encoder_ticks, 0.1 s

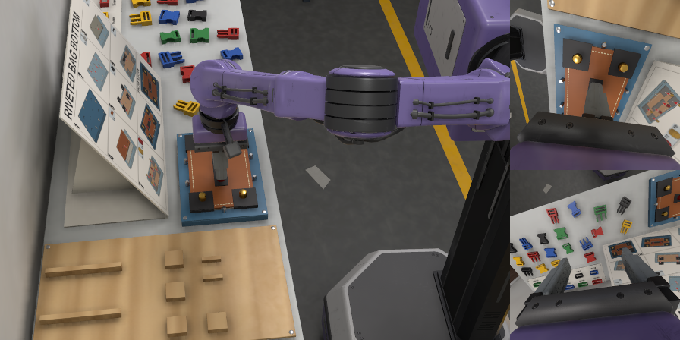R joints 141 12 12 71 7 -86 32, 598 -266 1103, 0 0 -100, 0 100 0, 94. L joints 109 23 53 90 90 73 130, 528 101 901, 0 0 -100, 100 7 0, 0. Torso joints 769. Base. Camera 510 1043 1848, -3 -70 -71, -100 4 1
3651,2183,2184,2857,2131,1073,2417,94,3287,2304,2650,3067,3068,2879,3527,0,769,0,0,2048

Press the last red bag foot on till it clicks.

3656,2184,2184,2862,2130,1075,2418,94,3318,2360,2635,3146,3050,2868,3549,0,770,0,0,2048
